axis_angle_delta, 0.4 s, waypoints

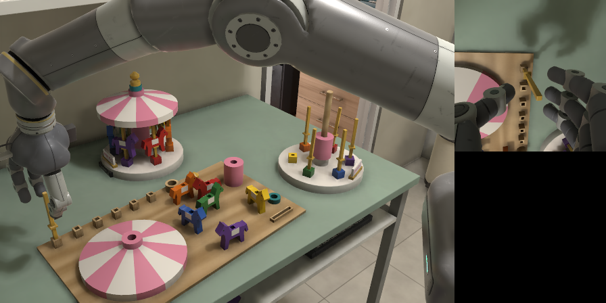R 828 47 138, 20 -10 -98, 87 -45 22, 42, tips 0 -34 176, 30 32 178, 0 31 178, -30 32 178. Base. Camera 273 569 635, 29 -82 -50, -94 -34 1

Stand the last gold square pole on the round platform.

position: -0.1 0.0 -1.8; rotation: 0.31 -0.93 0.18 0.2; gripper: 4.2; thumb: 0.0 0.0 0.0; index: 0.0 0.0 0.0; middle: 0.0 0.0 0.0; ring: 0.0 0.0 0.0
base: 0.0 0.0 0.0
